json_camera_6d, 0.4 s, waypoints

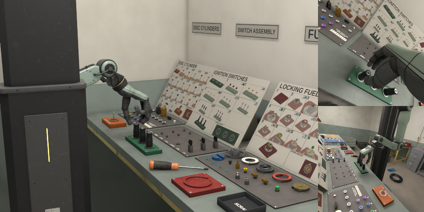R -96 59 1722, 2 98 22, 91 -11 39, 34, tips 20 29 148, 30 82 149, 8 83 150, -13 48 80. Base. Camera 1347, -1 -98 -22
{"arm": {"position": [-0.096, 0.059, 1.722], "rotation": [-0.409, -0.191, 0.892, 0.912, -0.111, 0.394], "gripper": 0.034, "thumb": [0.020, 0.029, 0.148], "index": [0.030, 0.082, 0.149], "middle": [0.008, 0.083, 0.150], "ring": [-0.013, 0.048, 0.080]}, "base": [0.000, 0.000, 0.000]}

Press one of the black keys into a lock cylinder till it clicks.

{"arm": {"position": [-0.095, 0.054, 1.721], "rotation": [-0.409, -0.191, 0.892, 0.912, -0.109, 0.395], "gripper": 0.035, "thumb": [0.020, 0.027, 0.149], "index": [0.031, 0.086, 0.151], "middle": [0.008, 0.080, 0.149], "ring": [-0.013, 0.049, 0.080]}, "base": [0.000, 0.000, -0.001]}
